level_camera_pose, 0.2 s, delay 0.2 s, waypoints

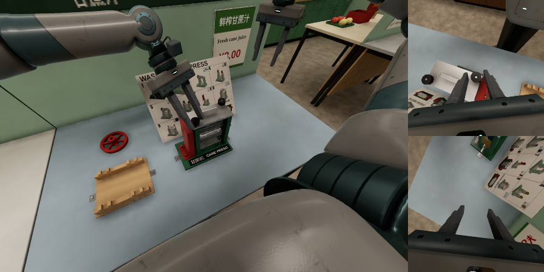R 243 252 582, 0 100 0, -79 0 62, 66. L -28 322 308, 43 85 -32, -59 0 -80, 44. Base. Head -26 52. Camera 1380, 0 80 61, 100 0 0
R561563395500600500421500562066 L493581327543585468441500420044 B500500500 E500500

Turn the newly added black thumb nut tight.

L493581327529593479441500420044 B501501500 E505500
